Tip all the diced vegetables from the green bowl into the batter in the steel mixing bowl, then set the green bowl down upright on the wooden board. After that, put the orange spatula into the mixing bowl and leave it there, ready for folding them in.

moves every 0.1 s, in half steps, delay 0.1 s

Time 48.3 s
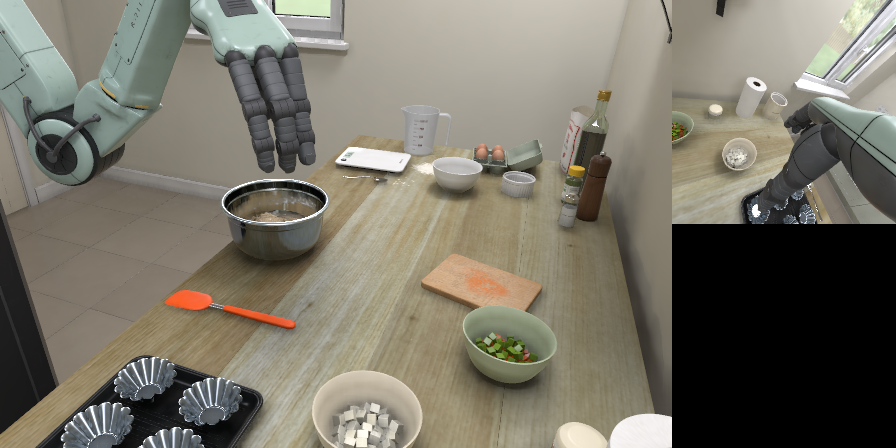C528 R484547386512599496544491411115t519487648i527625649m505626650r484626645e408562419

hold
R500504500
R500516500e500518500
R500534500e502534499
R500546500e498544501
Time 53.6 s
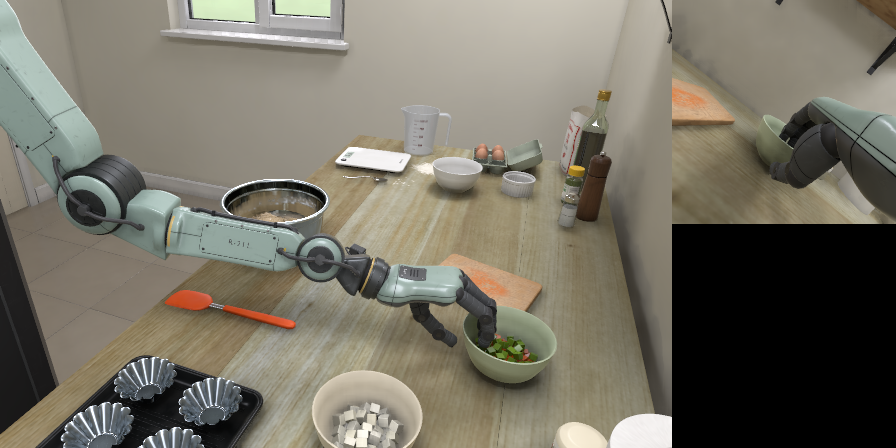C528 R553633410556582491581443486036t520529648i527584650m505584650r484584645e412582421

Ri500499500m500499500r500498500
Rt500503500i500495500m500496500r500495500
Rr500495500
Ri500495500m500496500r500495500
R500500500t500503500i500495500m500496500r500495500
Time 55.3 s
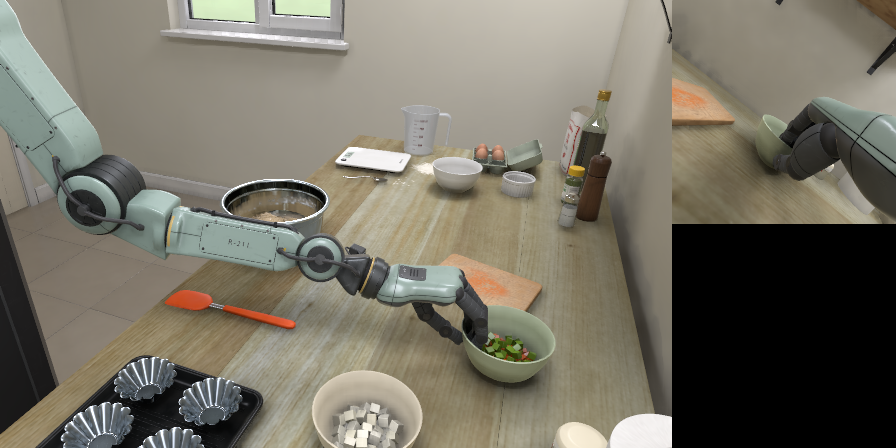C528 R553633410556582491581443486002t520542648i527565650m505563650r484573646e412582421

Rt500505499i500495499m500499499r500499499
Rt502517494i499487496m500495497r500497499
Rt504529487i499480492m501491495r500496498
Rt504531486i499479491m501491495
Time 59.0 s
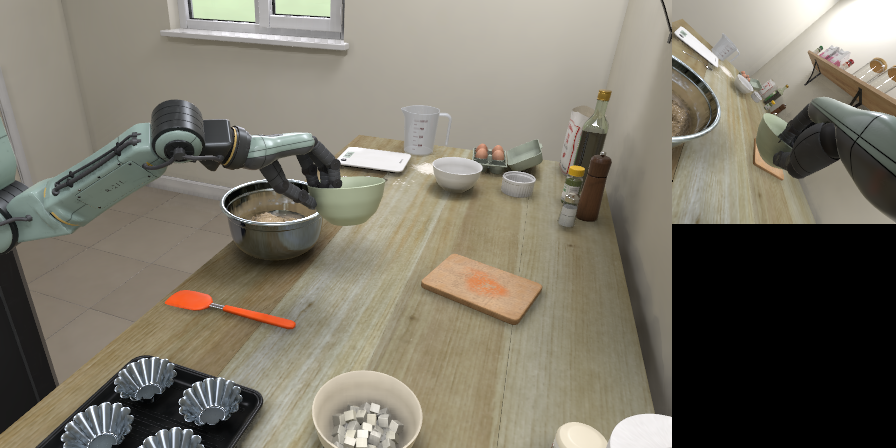C528 R488593450551585511563455564000t521545648i529562650m506561649r484570644e367594424

R422494547488466503500
R427494543491468505500
R438496538493472504500
R450496530495478504500i496478489m501491495r500496499
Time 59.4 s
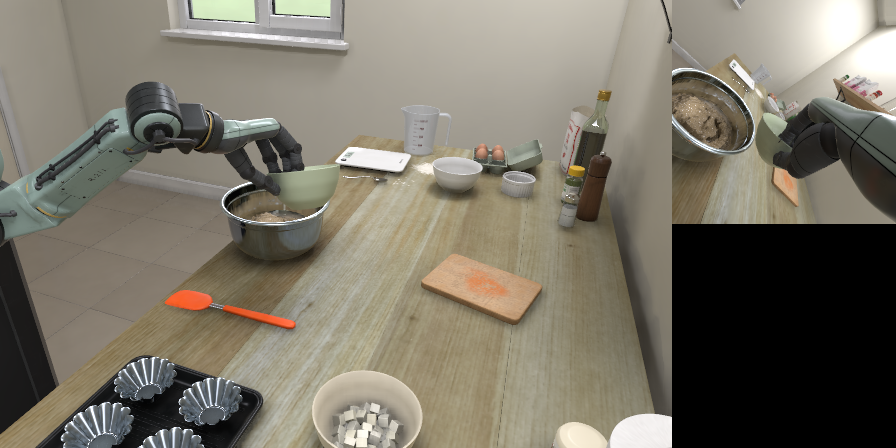C528 R471591461546587515546462581000t521545648i529562650m505561650r485571645e361594424

R466498520497484503500
R480500512499490502500
R493500506
hold
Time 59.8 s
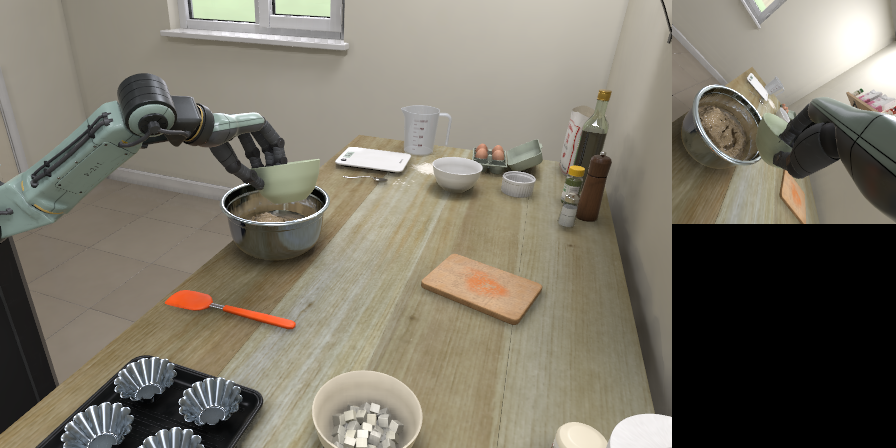C528 R464591465543589517537465586000t521545648i529562650m505561650r485570645e359594424

hold
hold
hold
hold
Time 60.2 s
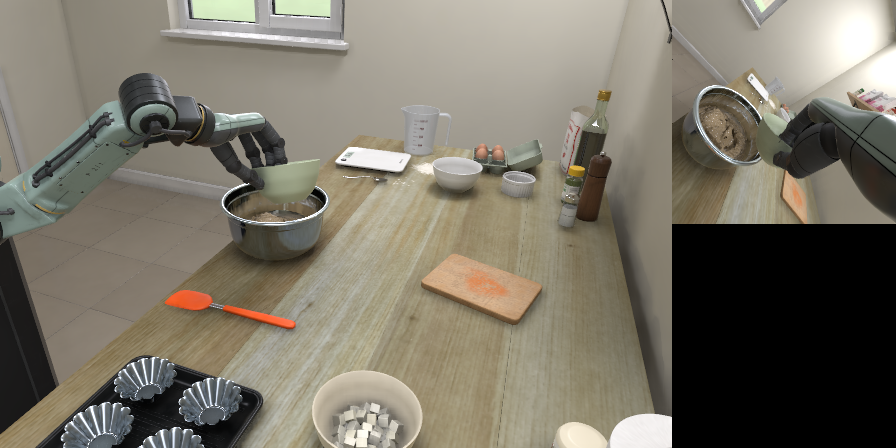C528 R464591465543589517538465586000t521545648i529562650m505561650r485570645e360594424

R498500501
R498502501
hold
R500498500
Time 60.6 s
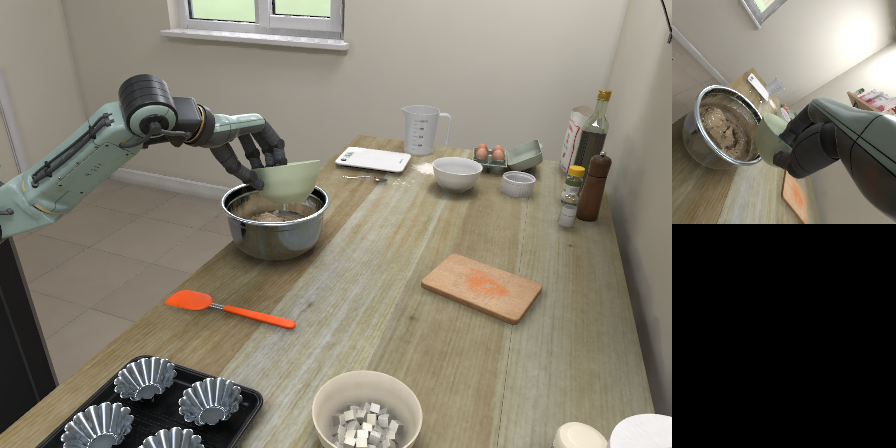C528 R464592465543589517538465586000t521545648i529562650m505561650r485570645e359594424

hold
hold
R500498500497500497500
R500500500495500495500r500495498
R500502500488498493500
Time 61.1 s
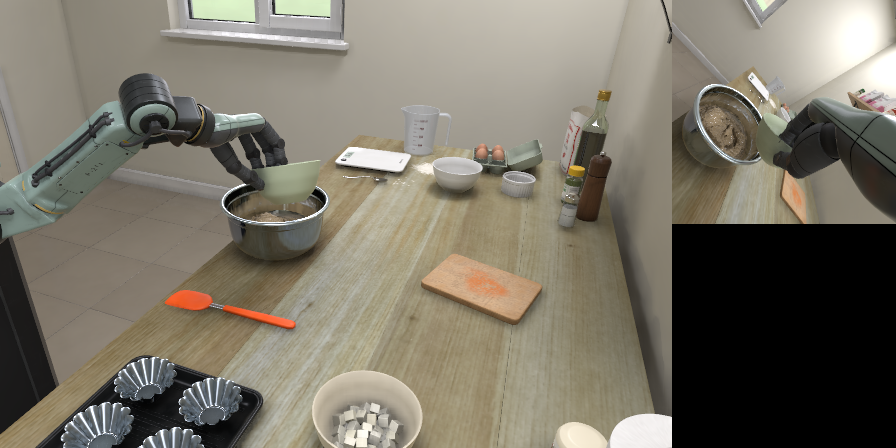C528 R465592465544589515537467587000t521545648i529562650m505561650r485570645e359594424

R501504502481498491500
R499504504476498488500
R500504506472498487500
R500502506469496486500
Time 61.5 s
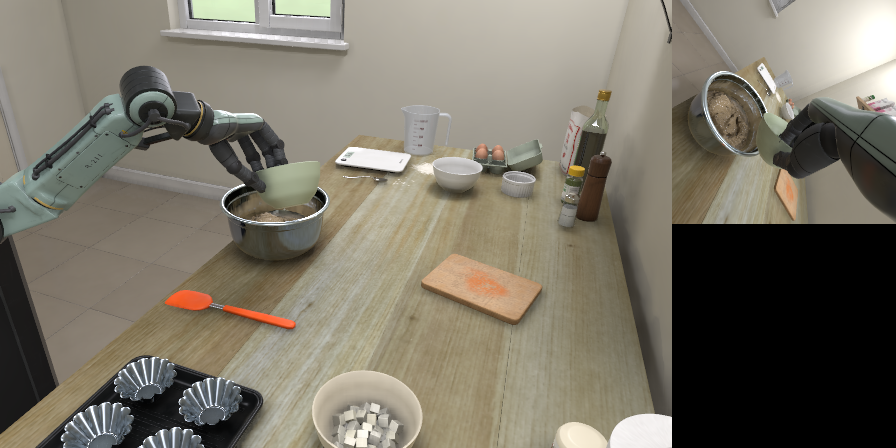C528 R465593465551586499534481592000t521545648i529562650m505561649r484570645e359594424

R500502506469496484500
R498502509469498484500
R497500511469498484500
R497498511469496484500t500531485
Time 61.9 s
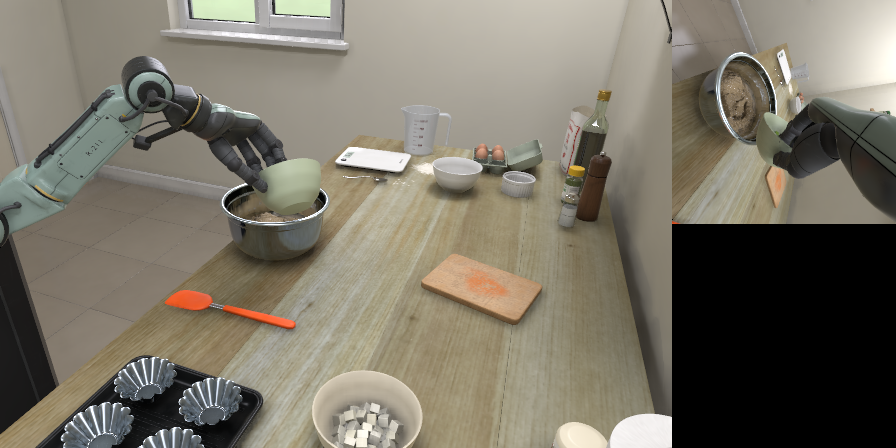C528 R465593466561577479531501595000t521545648i529562650m505561650r484570645e359594423

R495498512469496484500
R495498514469498484500
R495498514469498484500
R495496514470496483500
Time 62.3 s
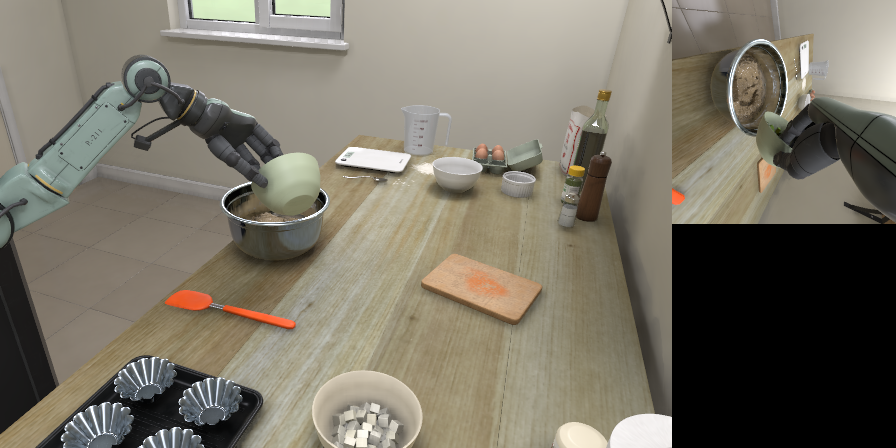C528 R465593468569562463530522593000t520545648i529561650m505561649r484570645e360594422

R494498514473496485500
R494500516475498486500
R492500517476498488500
R492502517476498488500
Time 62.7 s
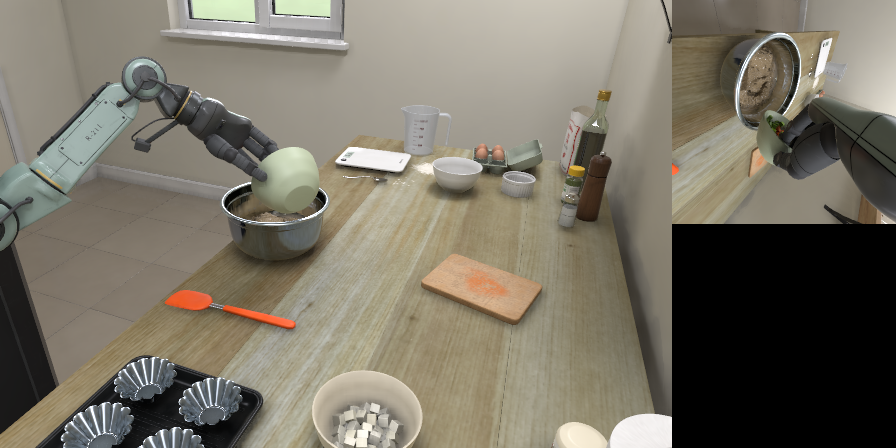C528 R464592471576545453531537587000t520545648i529561650m505561650r484570645e361594421

R493504519478496487500
R491504519477496486500
R489506520477498486500
R489510520478498487500
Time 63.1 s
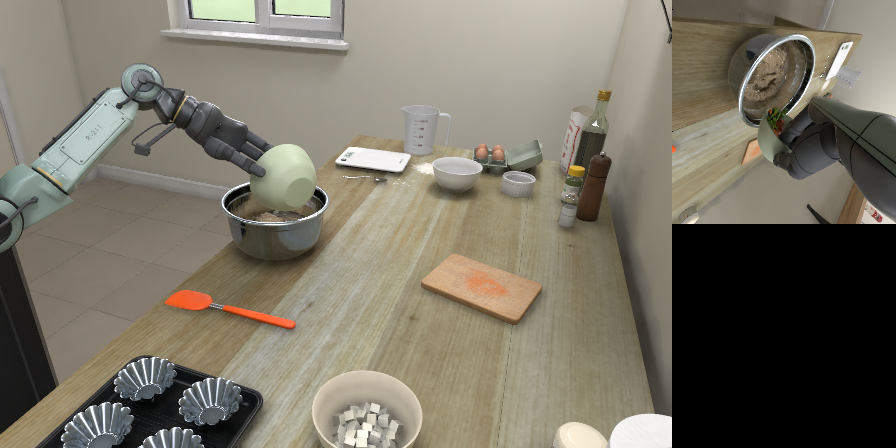C528 R462592475581528448534550580000t520545648i528561650m505561650r484570645e361594421

R489512522478498487500
R488516524475498486500
R487520527473498485500
R483520530473498485500
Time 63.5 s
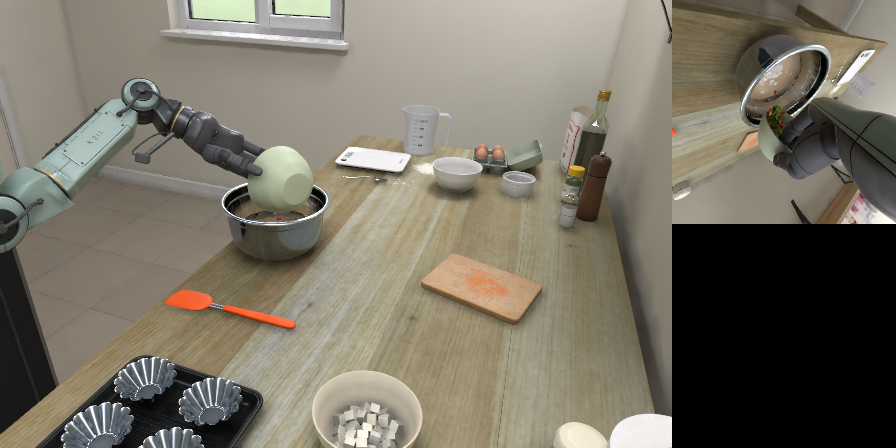C528 R460595480583509445539561570000t520545648i528561649m505561649r484570645e362594422

R481518530472496483500
R483512530470496483500
R483506530470498483500
R485498527475498486500
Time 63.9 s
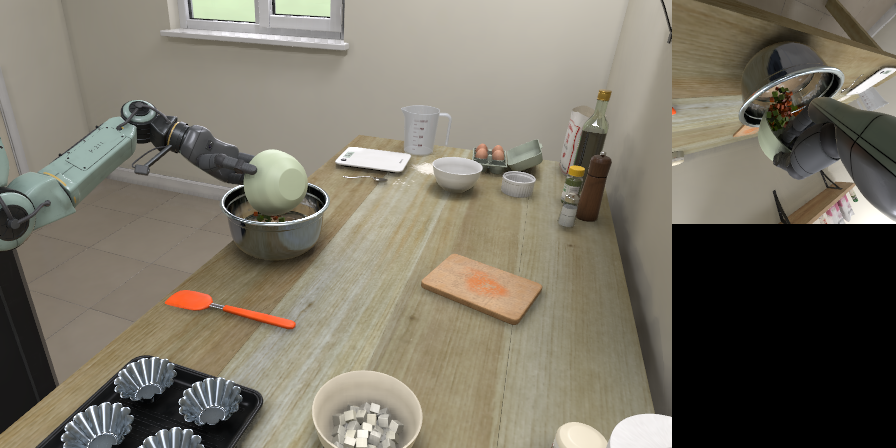C528 R456597487584486448546569555000t520545648i528561649m505561649r484569645e364594425

R487492520482498488500
R493492512487498491500
R495496505493498496500
R499498502497500497500
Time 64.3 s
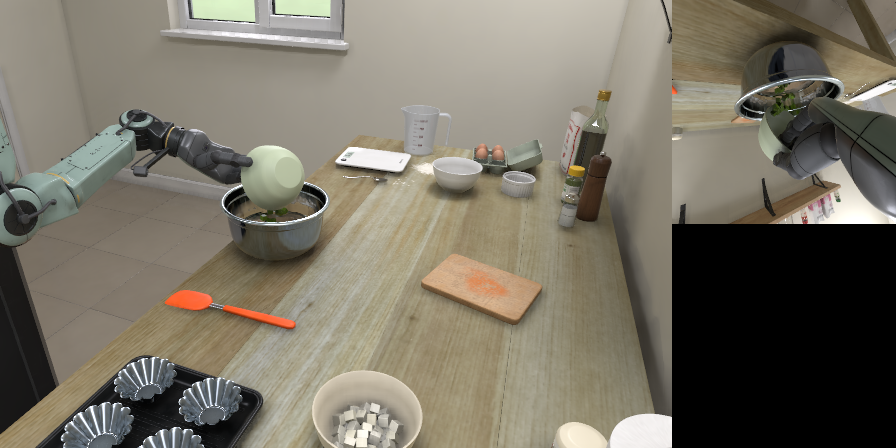C528 R454595491584476451550572549000t520545648i528561649m505561649r484569645e365594427

R500498500
R501498498502500501500
R504494493505500505500
R507490488512502507500
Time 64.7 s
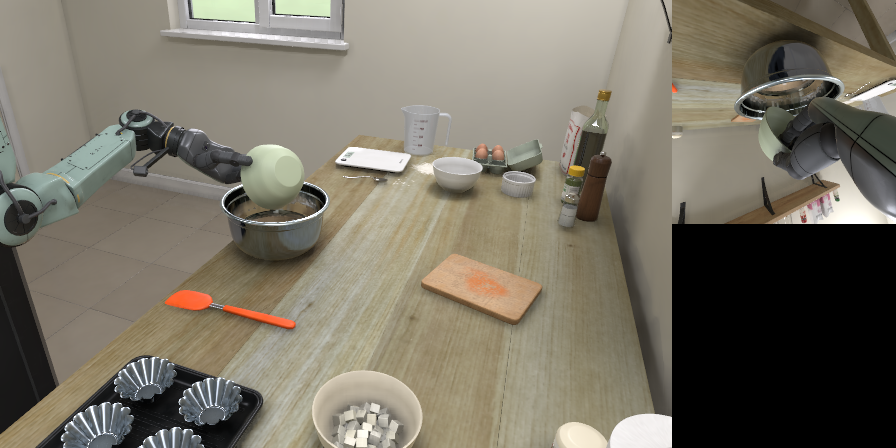C528 R455595490584477450549572550000t520545648i528561649m505561649r484569645e365594427

R509484481517502510500
R514480475522502513500m501490495r500497499
R517476470529502515500
R518474468531504516500
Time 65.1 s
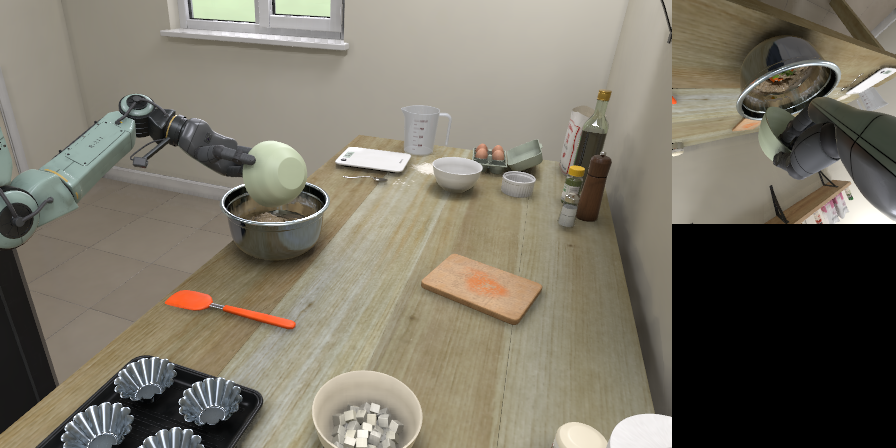C528 R457592486584491447544568559000t520544648i528561649m505561649r484569645e364594426

R518472466532504518500
R516472469532502518500
R516472469531502516500
R521474469531504514500
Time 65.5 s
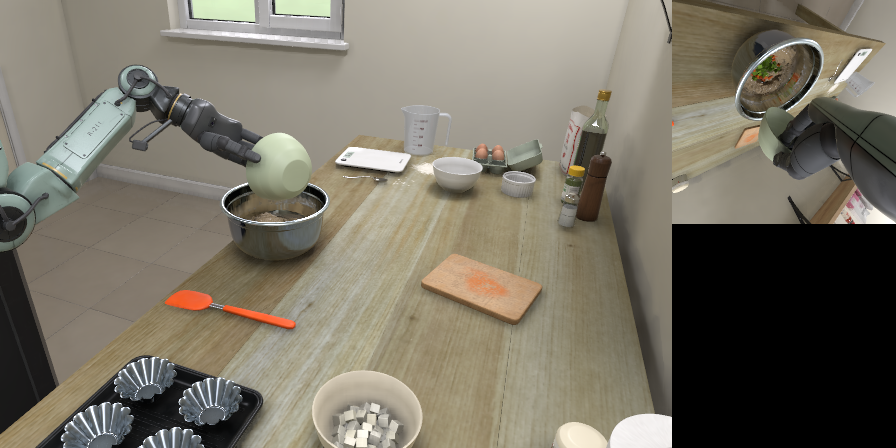C528 R461587478582520447536555575000t520544648i528560649m504560649r484569645e364594424

R526476474533506514500
R535484478532508512500
R543490482533510507500
R552496486535512505500
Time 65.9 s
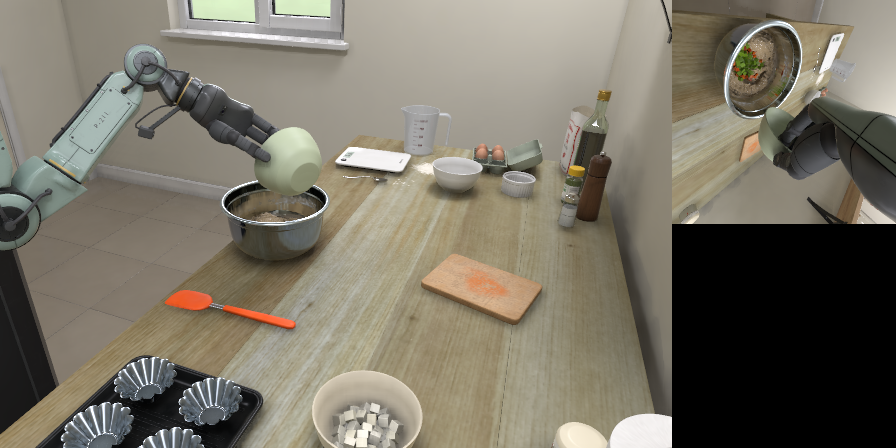C528 R469584473577540450536538585000t520544648i528560649m504560649r484569645e366594427

R556500486534512503500
R559504488534512503500
R561506489534512503500
R561504489534512501500
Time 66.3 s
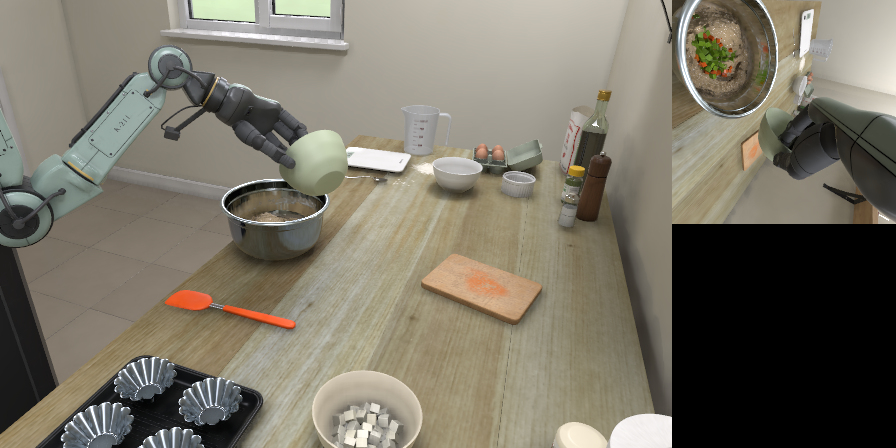C528 R482585470570556456544516589000t520544648i528560649m504560649r484569645e372594430

R561506489534512501500
R561506489534512503500
R561506487534512503500m502490494
R561506487536514502500
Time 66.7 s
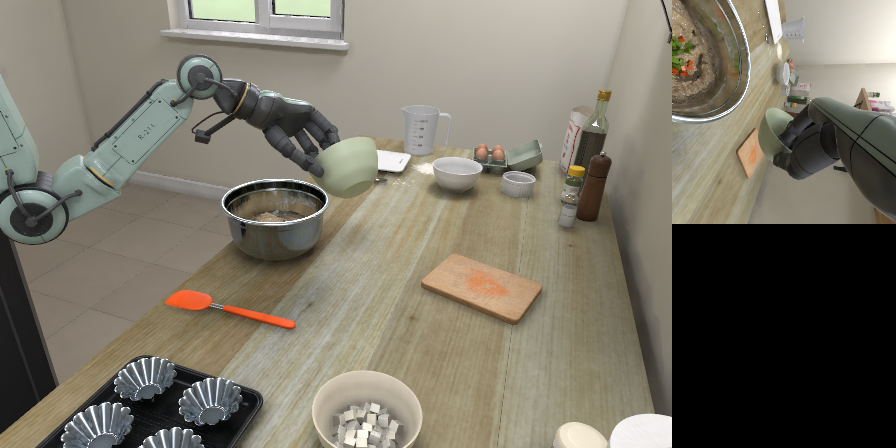C528 R495587468564568465552494585000t520544648i528561649m505560649r484569645e379593431

R559508488534514503500
R561506487534512501500t500532486m501492495
R561506487534512501500
R559508488534512503500
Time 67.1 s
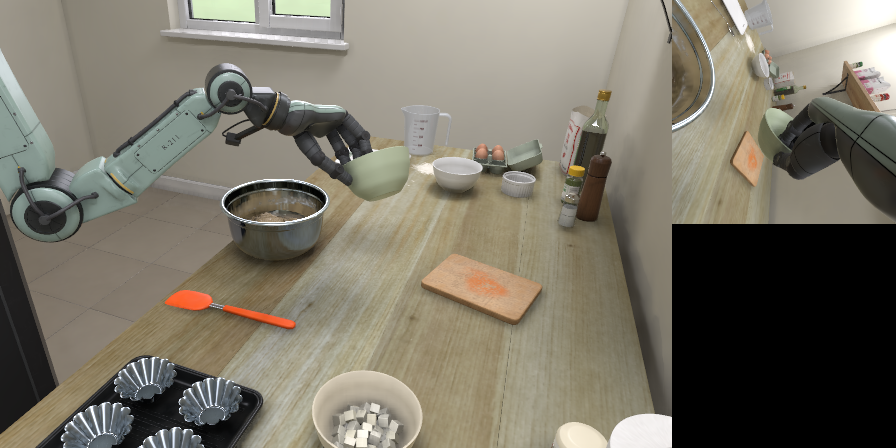C528 R507589466560576476560477576000t520544648i528561649m506560649r484569645e385592431

R559508488536512502500m499493497
R559508488534514501500
R557508488532512502500
R547508491527510501500m501491495r500496499
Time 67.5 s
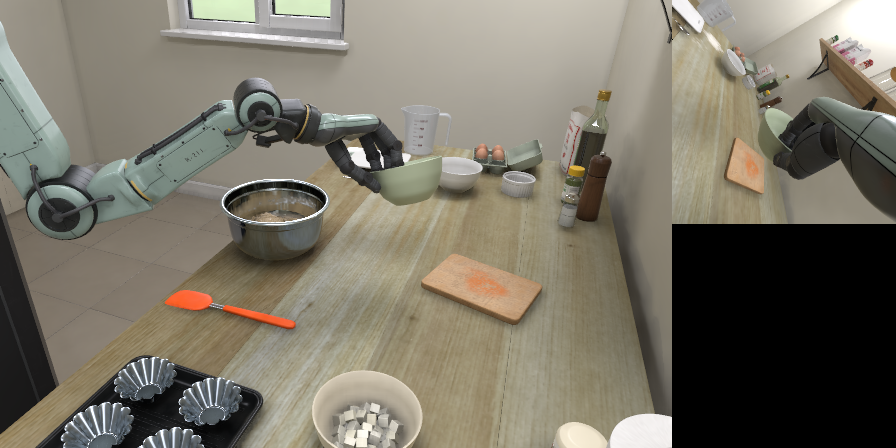C528 R520591463556582491568460562000t520544648i528561649m505561650r484569645e392590430

R537506492521508500500
R524504496515506500500
R514502498508504500500
R504500501504502499500
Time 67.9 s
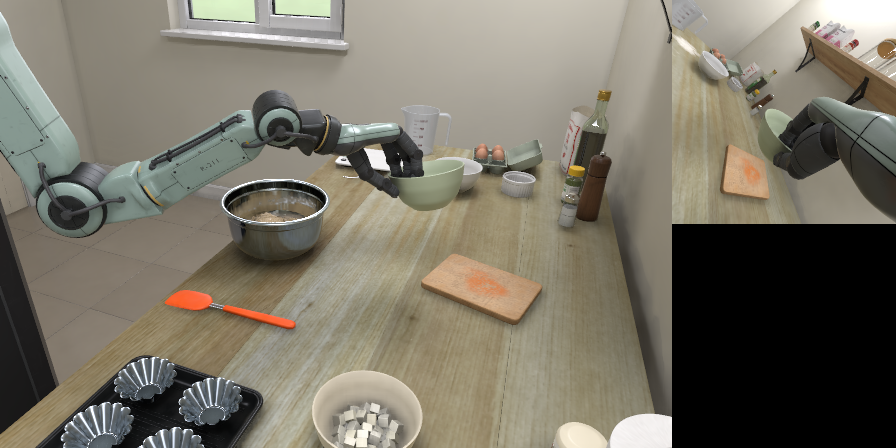C528 R528592462555584501572452551000t520544648i528561649m506560649r484568645e398588430

hold
hold
R500500500
R502502499
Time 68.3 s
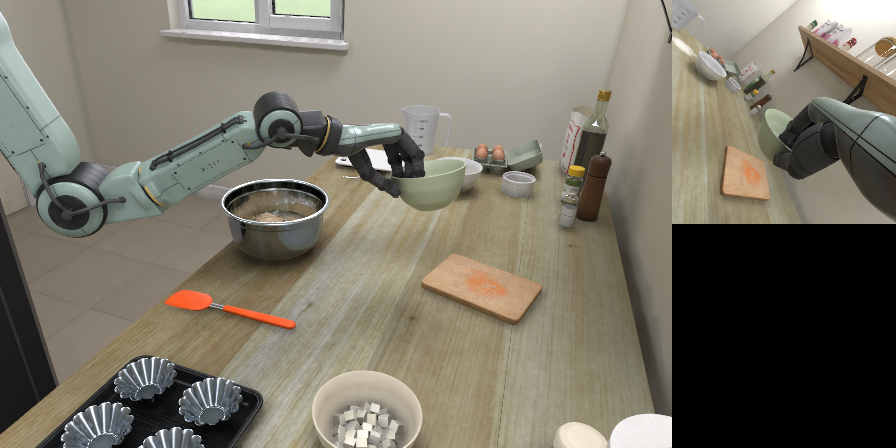C528 R528592462555583501572452550000t520544648i528561649m506560649r484568645e398588430

R508508500502502501500
R518516499505504503500
R534532497508510506500
R552550494513516511500
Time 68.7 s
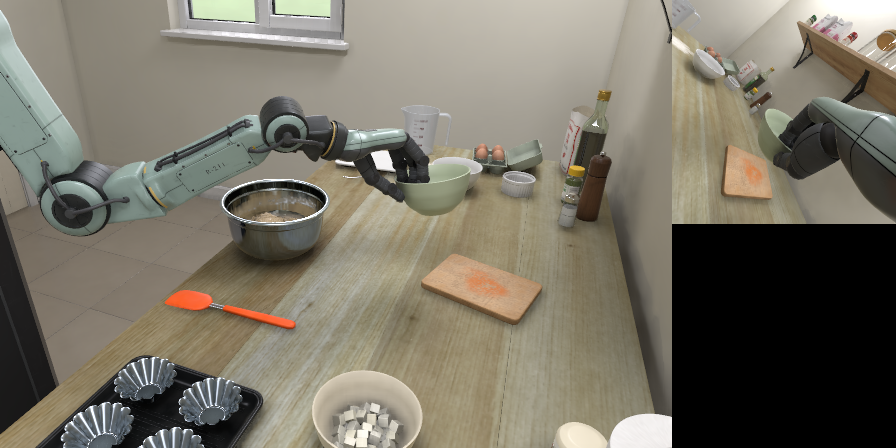C528 R532597462552585502575453546000t520544648i528561649m506560649r484568645e401587430

R567562494516520512500
R573570492518522514500
R568572491516518512500
R560570492513516509500t501532486m500492496r501495498
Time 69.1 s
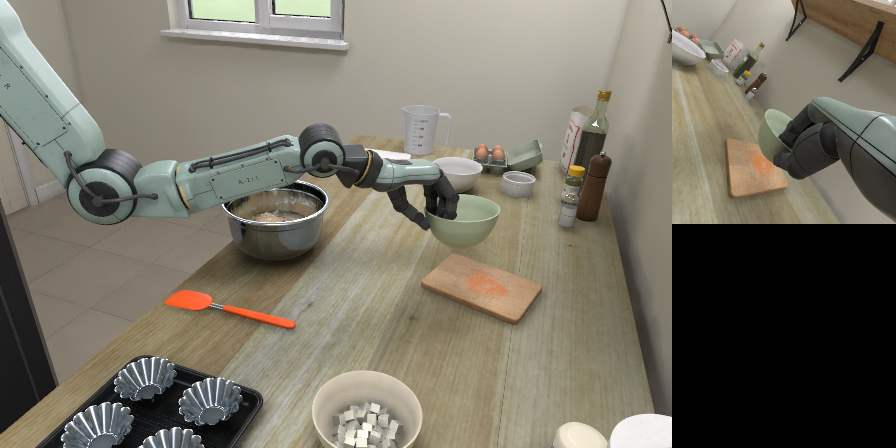C528 R547613460543590506586457528000t520544648i528561649m506560649r484568645e413581431

R548566495507512504500
R536562496504506501500
R522552498502504499500
R513540496m501491495r500497499
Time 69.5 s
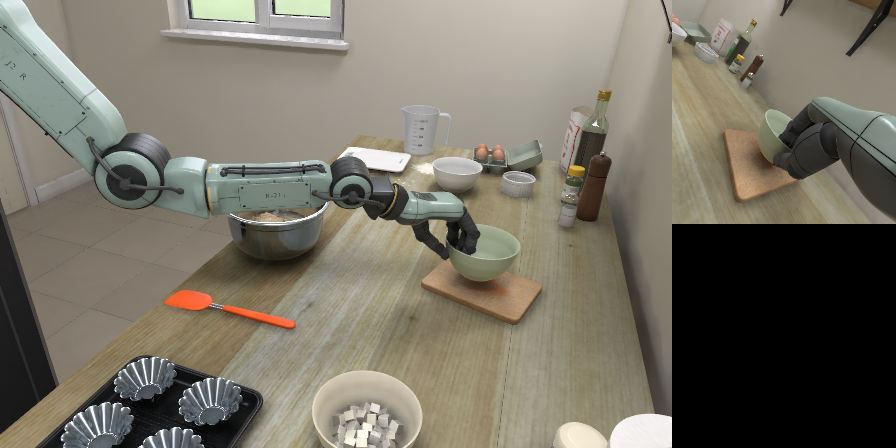C528 R556627459541591508588458521000t520544648i528561649m505560649r485568645e422576432

R506524498
R500512500
R498506501
hold
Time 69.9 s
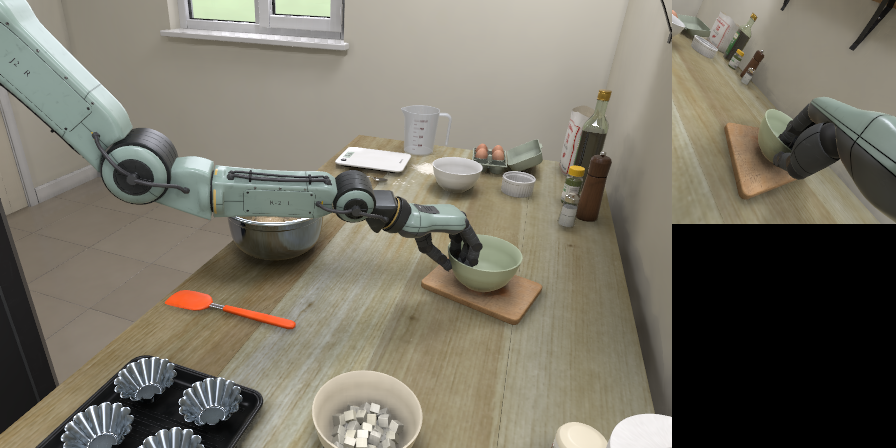C528 R556630459542591507588458521000t520544648i528561649m506560649r485568645e424575433

hold
hold
R500502500501500502500t500519494i498488495m500495498r500498499
Rt500502500i500499500m500499500r500499500
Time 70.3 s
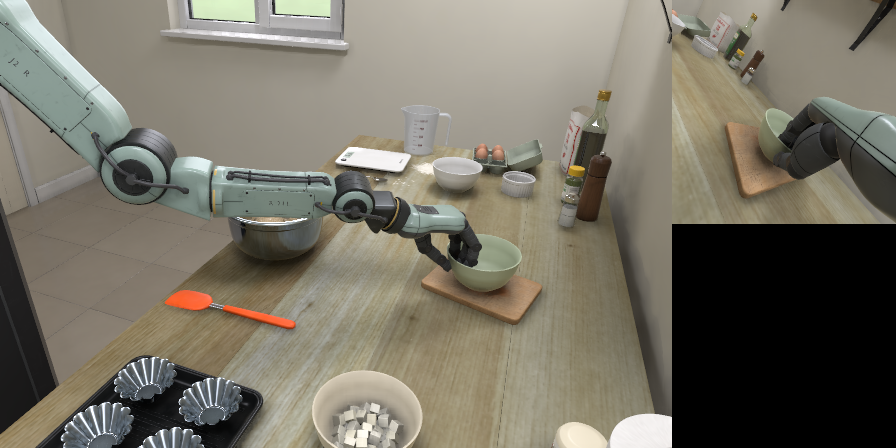C528 R556630459541591507588458521000t520544648i528561650m505560649r485568645e423575433

R502502499t500499500i500501500m500501500r500501500
hold
Rt500500499i500501499m500501499r500502500
Rt500500499m500502500r500502500
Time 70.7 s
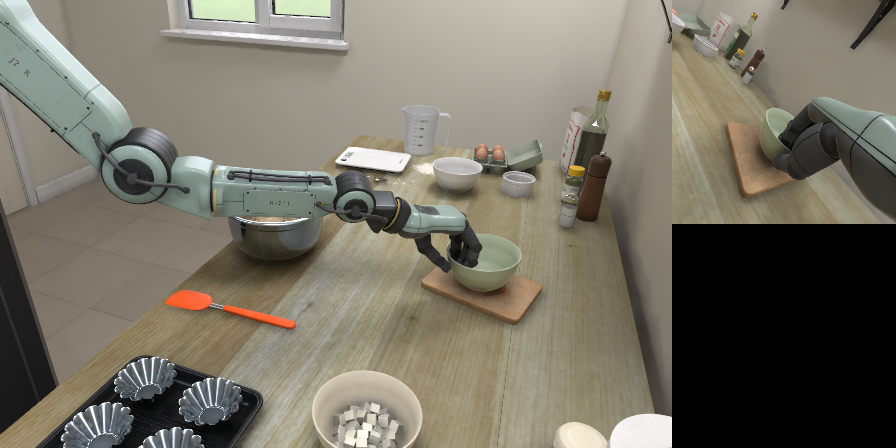C528 R556630459541591507589459521001t520542648i528563650m505561649r485569645e424575433

Rt500496500i501504500m500505500r500505500
R500500500t499492500i500513500m500514501r500509500
Rt499492500i499516500m500513500r500509501
Rt500496500r499506501
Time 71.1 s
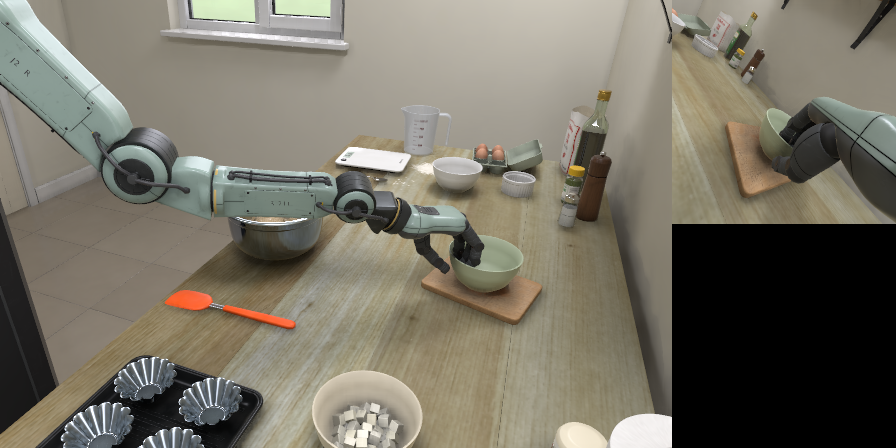C528 R556631459541591508589459521019t519535648i529574649m505573650r485577645e424575433

Rt500500501i499503500m500503500r499501501
Rt500502501i499498501
Rr500498500
Rt500502500i500498500r500498500
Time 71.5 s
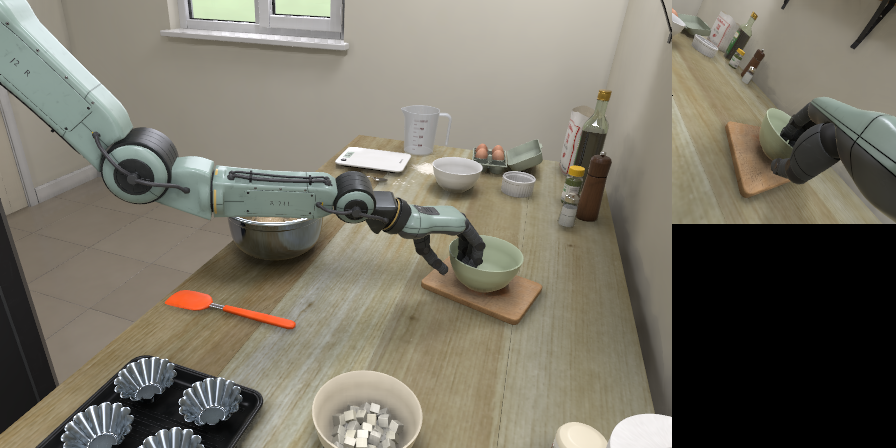C528 R556631459541591508589458521022t519536649i527577650m505576650r484578646e424575433

R498496499t500497500i500503500m500504500r500502500
R493486498t500493500i500507500m500507500r500507500
R487470497t500498500i500502500m500502500r500502500
R482448497t500497500i500503500m500503500r500503500
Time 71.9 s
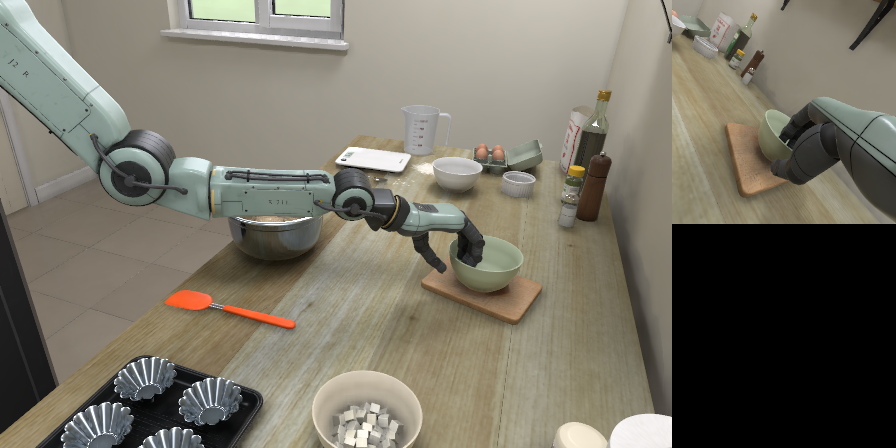C528 R555627459541591507589458521031t519531649i527581650m505581650r484582646e421576432

R478428496t500495500i500505500m500505500r500505500
R478416496t500491500i500509500m500509500r500509500
R482418497t500489500i500511500m500511500r500511500
R487434497t500489500i500510500m500510500r500510500
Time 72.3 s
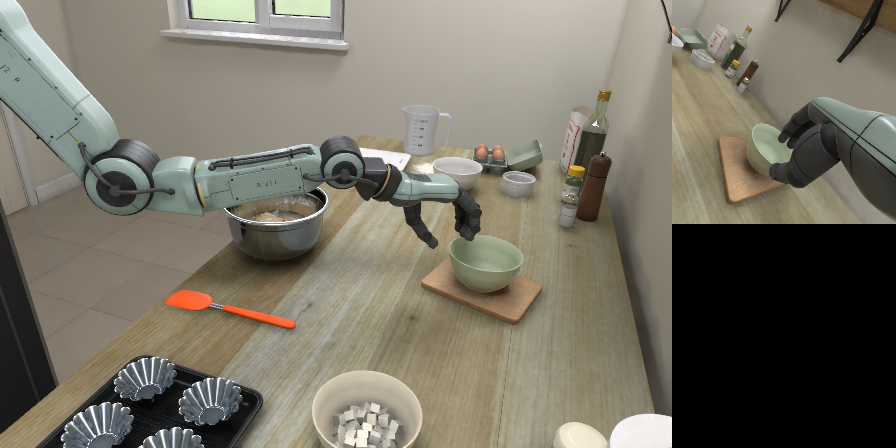C528 R550610458541591508588458521046t519524649i527589650m505589650r484590646e416580431

R491458498
hold
R500498500
hold
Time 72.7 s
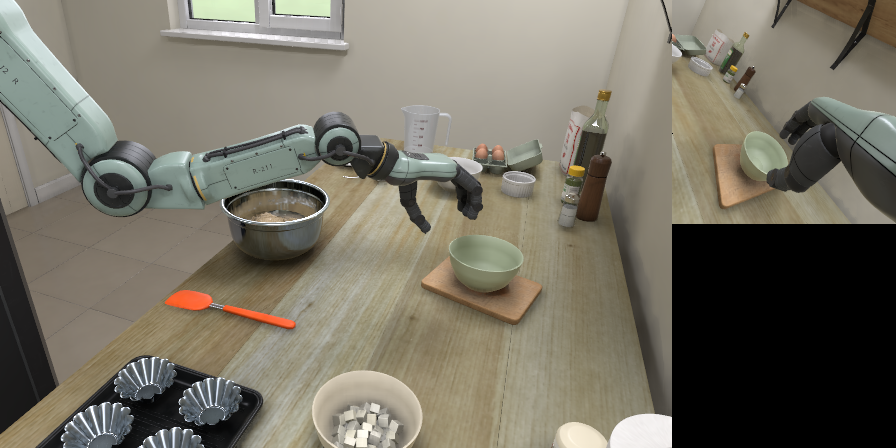C528 R549605458541591507589458521060t519517649i527595650m505596650r484596646e416580431

hold
Ri500501500
Rt500494501i498508501m500488495r500495498
Rt500484501i496518501m501470479r500476487
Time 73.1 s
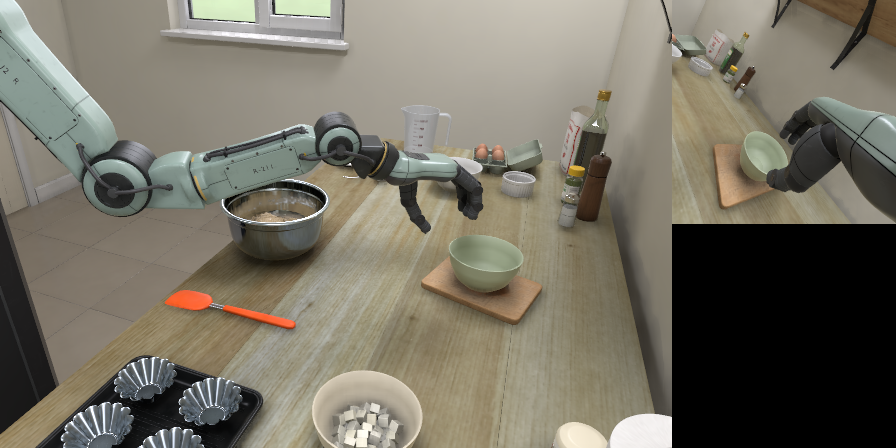C528 R549605458541591508589458521061t519515649i527598651m505593649r484595645e416580431

Rt501476499i494524499m502461457r502454461
Rt500478498i494520497m502470452r503460443
Rt500485497i496512497m502487464r503479454
Rt500493499m501499484
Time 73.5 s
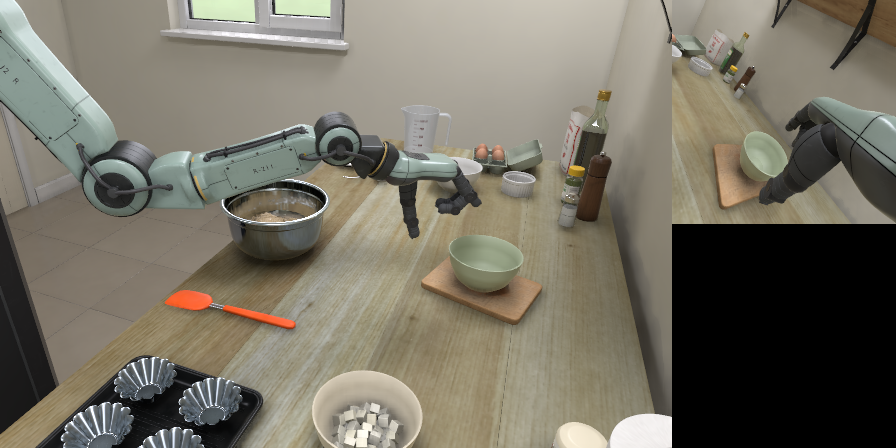C528 R549605458541591508589458521080t519489648i520623649m508552597r486548590e416580431

Rm500500493r501499492
Rr500500494
Rm500499498
hold
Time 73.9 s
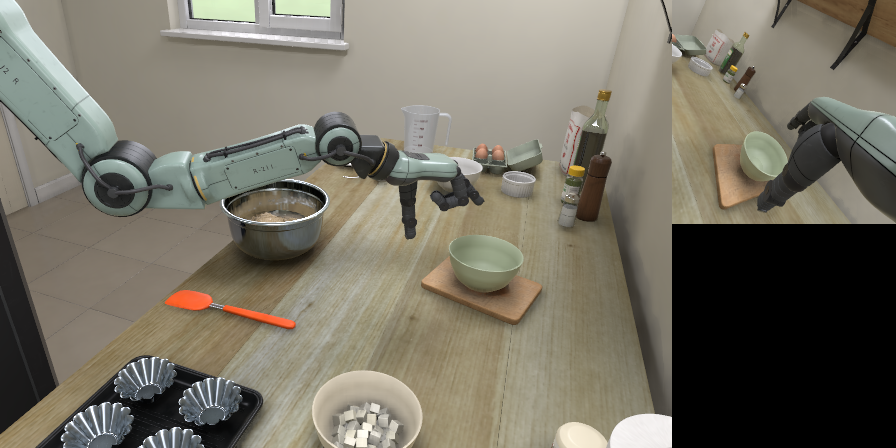C528 R549605458541591508589458521083t519487647i519625648m508553590r487548580e416580431

hold
hold
hold
hold
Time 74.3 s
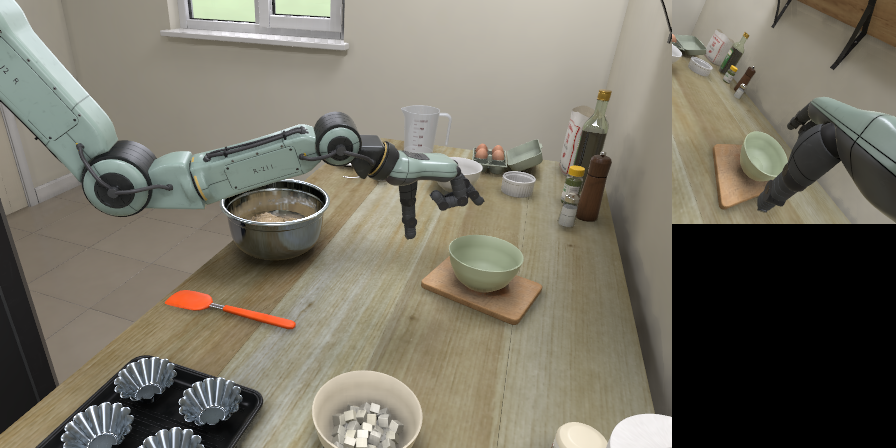C528 R549605458541591508589458521083t519487647i519625648m508552590r487548580e416580431

hold
R493502498500498500500t500508501i500492502
R484504494498494501500t500511501i500488502
R470510490497490503500t500513501i500486501
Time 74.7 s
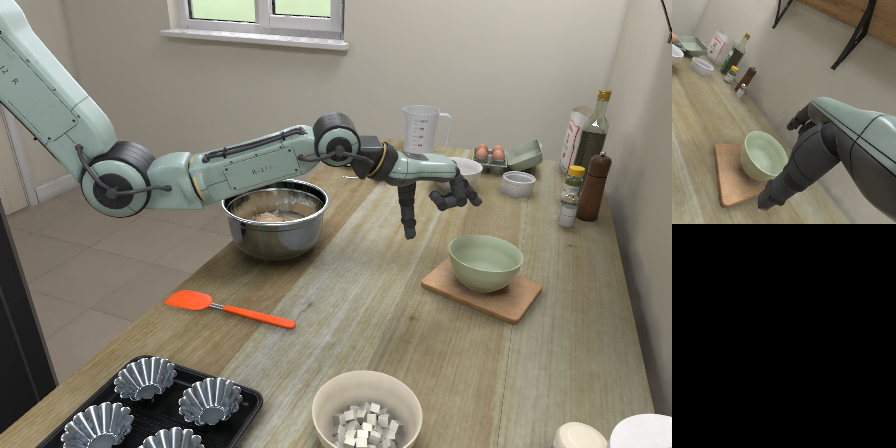C528 R548605457541591508588459523072t520494649i519618650m508552590r487548580e415580431

R455514486495484505500t500511500i500489500
R439520482494478508500t500511500i500490500
R428524479494476510500t500510499i500490497
R423526476494474510500t500510495i500489491
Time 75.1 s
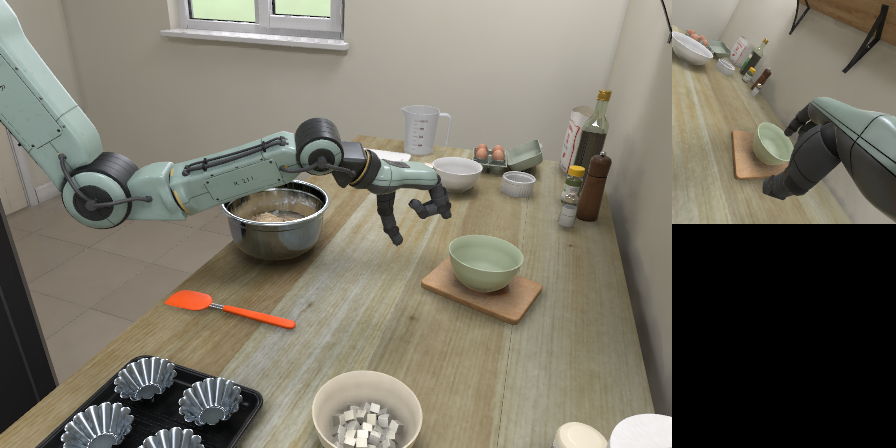C528 R534609454535593509586464537051t520508649i520603650m508552590r487548580e407585427

R420528474492472510500t501511487i501490486
R419528477492472510500t502511482i502491484
R419528477493472512500t502508485i503491489
R420528474491472513500t501507492i501495495
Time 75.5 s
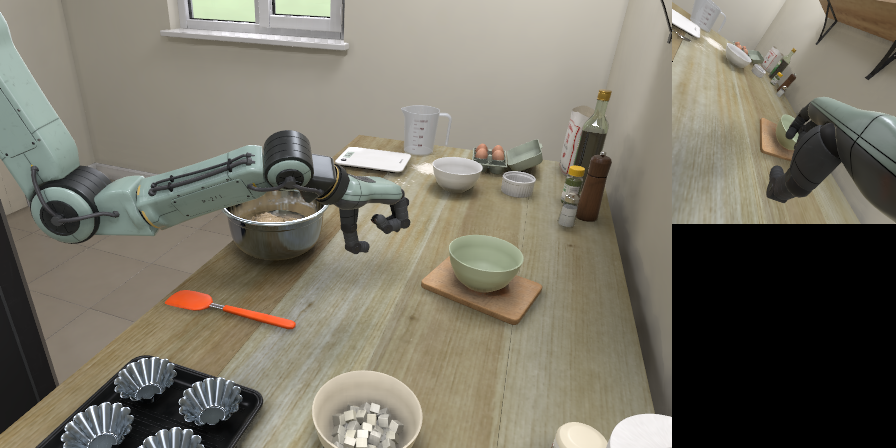C528 R516615448526596510578473556030t522522631i522589632m508552590r487548580e397589424

R420528474491472513500t500507498i500497499
R419528477493472512500t500503500i500497500
R419528477492472510500
R418528475491472511500
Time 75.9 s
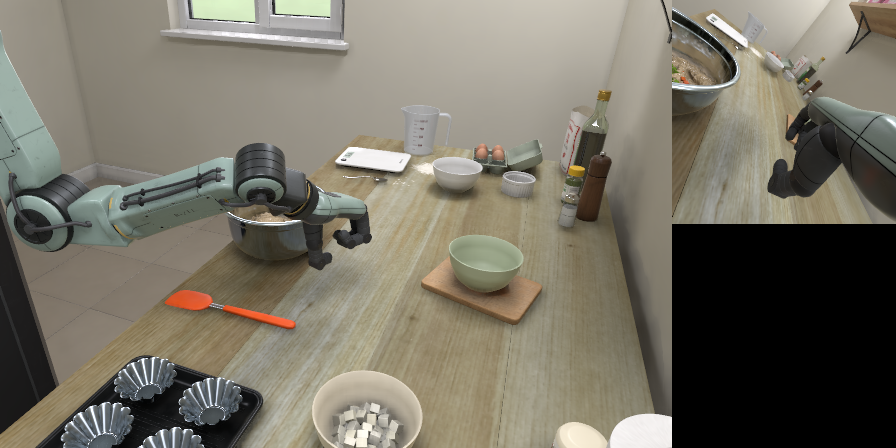C528 R498622443518598509566482573022t522527629i522585631m508552590r487548580e389591422

R418528475491472513500t500501499
R421528476493472512500t500503499i500497499m500500499
R421528476493474512500t500500499i500499500m500500499
R421526476491474513500t500501500i500499500
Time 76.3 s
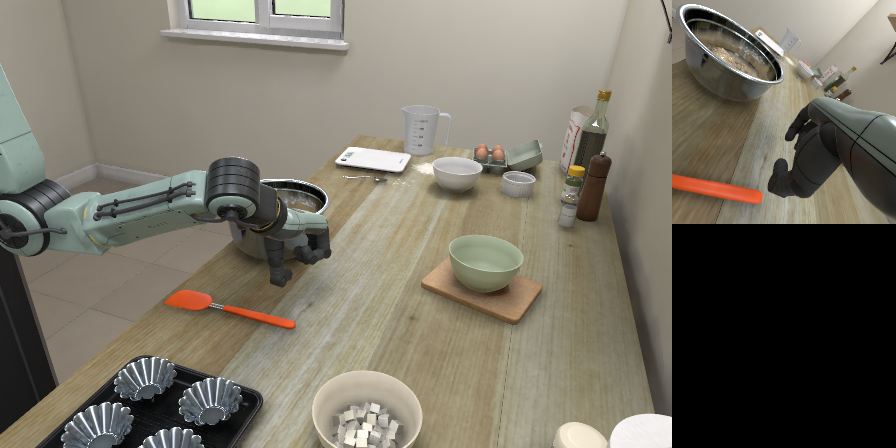C528 R479628438509599505550491586020t522529628i523582630m508552589r487548580e381593421

R423526478491474513500i500501500m500500501
R434524481492476510500
R448518485494482508500
R464512489496488507500
